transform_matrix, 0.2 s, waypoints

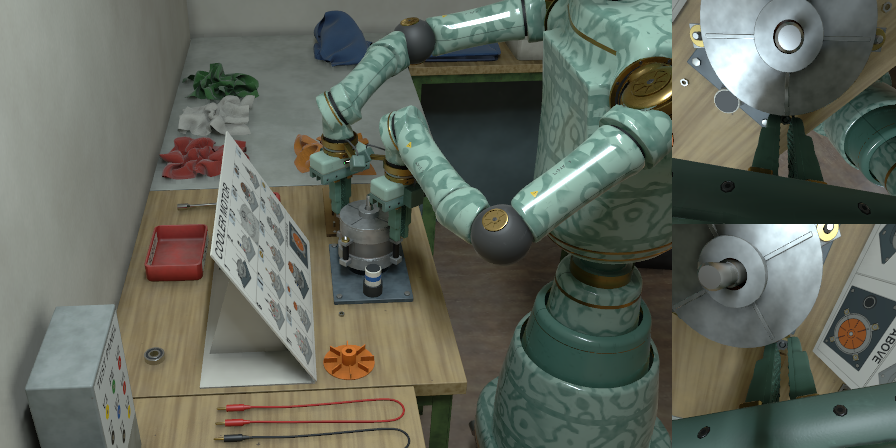R 540 -34 115, -1 1 -100, 84 54 0, 9. L 438 74 115, 1 0 -100, -84 -54 -1, 9. Base. Camera 635 1354 946, -5 -84 -53, -100 7 -1
right matrix: -0.536 0.844 -0.009 0.540 0.844 0.536 0.007 -0.034 0.010 -0.003 -1.000 0.115; gripper: 0.009
left matrix: 0.536 -0.844 0.010 0.438 -0.844 -0.536 -0.001 0.074 0.007 -0.008 -1.000 0.115; gripper: 0.009
base: 0.000 0.000 0.000

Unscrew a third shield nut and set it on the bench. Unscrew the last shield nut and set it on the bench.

right matrix: -0.878 0.479 -0.013 0.542 0.479 0.878 0.010 -0.033 0.016 0.003 -1.000 0.114; gripper: 0.006
left matrix: 0.874 -0.486 0.010 0.436 -0.486 -0.874 -0.005 0.071 0.012 -0.001 -1.000 0.116; gripper: 0.006
